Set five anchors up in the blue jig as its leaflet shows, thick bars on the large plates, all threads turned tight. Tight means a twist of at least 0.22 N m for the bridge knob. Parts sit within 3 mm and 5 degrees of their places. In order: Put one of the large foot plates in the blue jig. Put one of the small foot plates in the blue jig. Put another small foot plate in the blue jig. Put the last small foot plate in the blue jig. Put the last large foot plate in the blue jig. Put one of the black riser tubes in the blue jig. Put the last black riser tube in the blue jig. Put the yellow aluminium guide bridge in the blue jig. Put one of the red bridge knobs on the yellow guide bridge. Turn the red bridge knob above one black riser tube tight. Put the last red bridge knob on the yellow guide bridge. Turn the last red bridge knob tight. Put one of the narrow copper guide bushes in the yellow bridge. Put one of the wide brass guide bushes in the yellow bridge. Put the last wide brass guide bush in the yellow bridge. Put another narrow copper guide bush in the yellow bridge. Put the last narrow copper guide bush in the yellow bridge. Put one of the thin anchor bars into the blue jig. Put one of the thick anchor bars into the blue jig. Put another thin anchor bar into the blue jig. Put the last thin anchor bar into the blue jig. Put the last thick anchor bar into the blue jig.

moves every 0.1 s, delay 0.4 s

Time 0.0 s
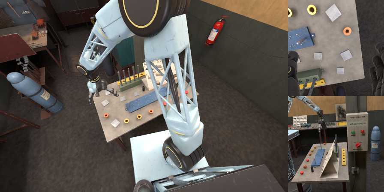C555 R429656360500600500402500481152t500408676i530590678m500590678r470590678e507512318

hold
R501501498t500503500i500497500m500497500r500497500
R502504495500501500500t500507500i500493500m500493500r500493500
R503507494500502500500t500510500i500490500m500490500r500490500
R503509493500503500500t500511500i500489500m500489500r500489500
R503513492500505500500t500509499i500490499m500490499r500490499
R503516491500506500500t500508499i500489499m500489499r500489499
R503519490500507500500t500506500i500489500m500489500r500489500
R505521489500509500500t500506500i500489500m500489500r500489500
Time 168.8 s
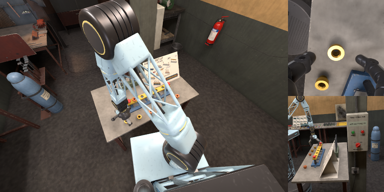C555 R463711339500600500439500579084t500445676i530624658m500553678r470625657e480528323

R501509501t500509500m500491500
R501513501t500511500m500489500
R501514500t500512500m500488500
R500512499t500512500m500488500
R500510499t500512500m500488500
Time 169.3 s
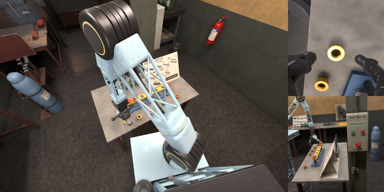C555 R463712339500600500438500579079t500448676i530623658m500550678r470625657e479529323

R500506500t500512500m500488500
Rt500512500m500489500
R501500500t500503500m500496499r500499501
Rt500510497i500499501m500483494r500495504
Rt500519493i500495504m500468487r500493506
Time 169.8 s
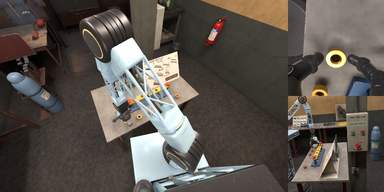C555 R464718339500600500438500579046t500463676i530623658m500533678r470625657e476535327

Rt500526489i500492507m500460481r500492506
Rt500525490i500491507m500461482r500492506
Rt500527490i500492506m500459481r500492506
R500497500i500492506r500492505
R500488500i500492505r500492505
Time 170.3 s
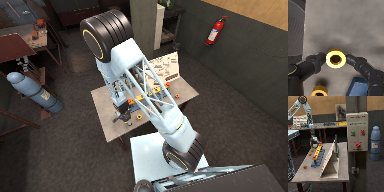C555 R464719339500600500438500579036t500469676i530622660m500528678r470621660e475535328

R501476501i500494504r500492505
R502462502500501500500i500497502r500492505
R503451505500502500500i500496502r500492504
R506445510500502500500i500497501r500492504
R511445516500503500500i500498501r500493504
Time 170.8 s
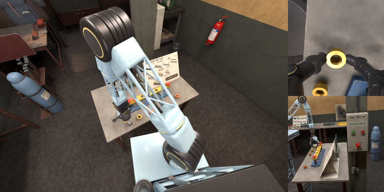C555 R464715339500600500438500579035t500470675i530608670m500528677r470608669e477534327

R517451525499504499500i500497502r500495503
R521459533499504499500i500495502
R526473541500504499500i500497502
R530484547500504500500
R532493549500504500500i500497501
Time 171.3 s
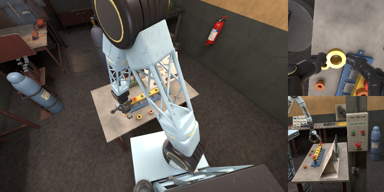C555 R467689345499600501442499581035t500470675i530604672m500528677r470597675e495515313

R533497551500504500500i500499500
R533503549500504499500
R532508548500504499500i500498500
R528515542500503500500
R523520535501502500500
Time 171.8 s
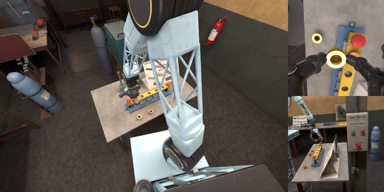C555 R483678368499600500448500585035t500470675i530598675m500528677r470595676e510510315

R515521522i500498501
R507517511
R502509503
hold
hold
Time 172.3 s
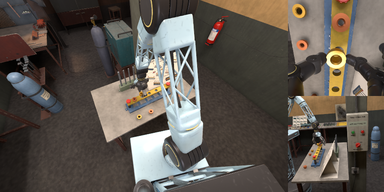C555 R498686390500600499453501588035t500470675i530596676m500528677r470595676e515517332

hold
R498504499
R497508499
R498508499
R499505500
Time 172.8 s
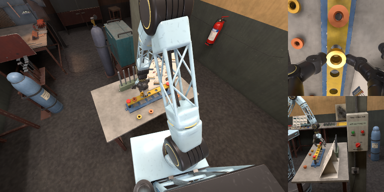C555 R499689392500600500453500588035t500470675i530594676m500528677r470595676e515520337

R500506500
R500508500
R500509500
R500508500
R500505500
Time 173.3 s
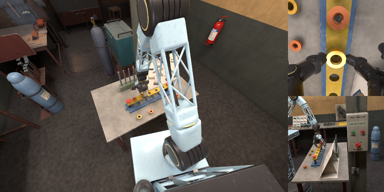C555 R498693392500600500453500588035t500470675i530594676m500528677r470595676e513522339

hold
hold
Rt500513496m500478493
Rt500499500m500499500
R500500500m500501500
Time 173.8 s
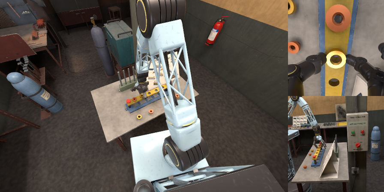C555 R498696392500600500453500588035t500470675i530594676m500528677r470595676e512524341

R500499500
R501491499t500500499
R500481497500497500500m500500499
R499473490500489500500t500495500i500502499m500504500r500502499
R498472479500479500500t500491500i500515492m500509500r500515492
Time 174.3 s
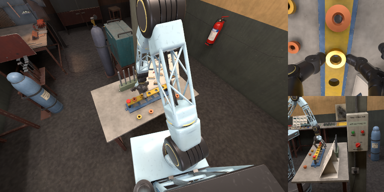C555 R498696392500600500453500588039t500467675i530594676m500530678r470595676e512524341

R495477467500469500500t500488501i500517491m500512501r500517491
R494484457500462500500t500487501i500517490m500513501r500516490
R493493451499457500500t500487501i500516489m500513501r500515489
R493502450499456500500t500487500i500514490m500512500r500513490e506491484
R493511453499459500500t500491500i500510492r500510492
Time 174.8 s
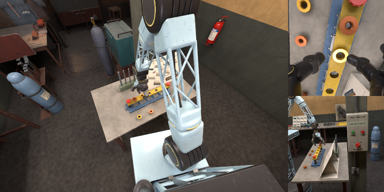C555 R497685385500600501434499575049t500463675i530602673m500535678r470602673e517517333

R493520457499464500500i500505496r500506495
R495532465499474500500i500502498
R497542473499484500500i500504496
R498544483500493500500i500503497
R499540491i500503497
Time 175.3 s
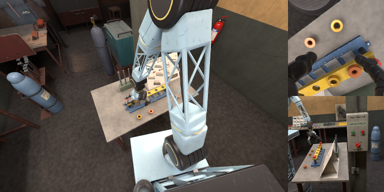C555 R493685360500600500400500507082t500447676i530622659m500552678r470623659e521510323

R500531496
R500521499
R500510499500500501500
R501503500
hold
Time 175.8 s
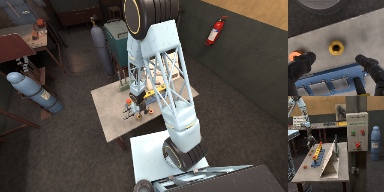C555 R492706349500600500401500486084t500445676i530622659m500553678r470624657e505522334

R500500500
Rt500502500i500502498m500498500
R500505500t500505500m500495500
R500510500t500509500m500491500
R500513500t500511500i500503497m500489500
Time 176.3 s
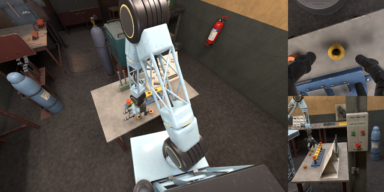C555 R492711349500600500401500486084t500445676i530622659m500553678r470624657e501527339

R500514500t500512500m500488500
R500513500t500512500m500488500
R500510500t500512500m500488500
R500506499t500512500m500488500
Rt500512500m500489500
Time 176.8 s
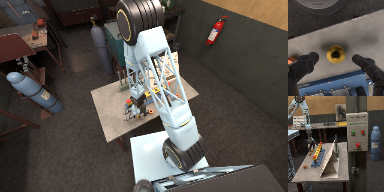C555 R492715349500600500401500486066t500454676i530621660m500543678r470625657e498530341

Rt500504499m500494499r500499501
Rt500511497i500501499m500482494r500495504
Rt500520492i500497502m500467486r500493506
Rt500526489i500494505m500460481r500493506
Rt500526490i500493505r500492506
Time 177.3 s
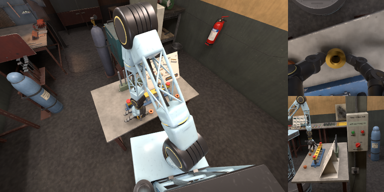C555 R492719349500600500401500486038t500468676i530621661m500529679r470624657e494534344

Rt500527490i500495504m500459481r500492506
R500497501i500496503r500492506
R501487501i500494504r500492505
R502474502i500497502r500492505
R508461509r500492505
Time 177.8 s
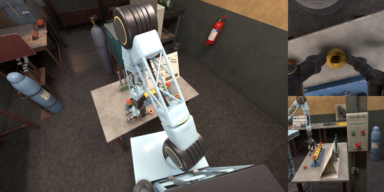C555 R492719349500600500401500486034t500470675i530612667m500528678r470615664e494534344

R514453517i500499501r500492505
R522453527e552466477
R528457534500501500500e544473478
R531463539499507500500i500501500r500499500e540481483
R535468542499513499500e535487488
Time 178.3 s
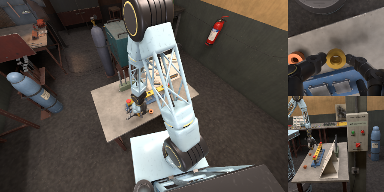C555 R494706352500600500401500486034t500470675i530608670m500528678r470604672e504525338

R536472545500520499500e528492493
R536475546500526500500r500498501e520495496
R537479546500530500500e513499500
R539482546500531499500e510502505
R540486547500532499500e507505511
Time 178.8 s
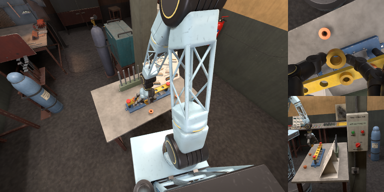C555 R510685371500600500400500500034t500470675i530607671m500527678r470599675e527512328

R539492548500532499500
R538503548500531499500
R537513546501530499500
R534522540501526500500
R528526533501520500500
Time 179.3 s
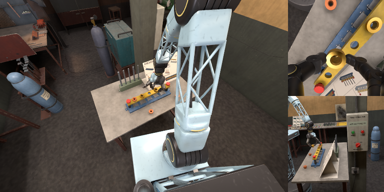C555 R531676396499600499416500554034t500470675i530607671m500528678r470597676e536512329

R519525522501513499500
R509520512501506499500
R502511504501502500500
R501504500
hold
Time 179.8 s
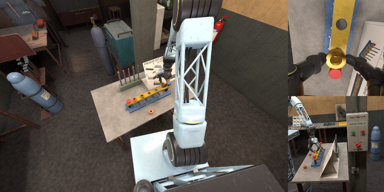C555 R549685417499600499450501587034t500470675i530607671m500528678r470597676e539523347

R499499499
hold
hold
R498504499
R496507499
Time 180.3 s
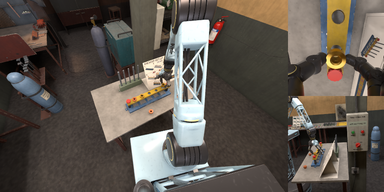C555 R550689419500600500454500589034t500470675i530607671m500528678r470597676e539528352

R497507500
R499505500
R500506499
R500507499
R500509500
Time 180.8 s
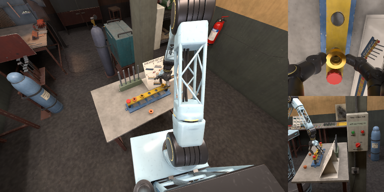C555 R549691419500600500453500588034t500470675i530607671m500528678r470597676e539528353

R499512499
R500508500
hold
hold
hold
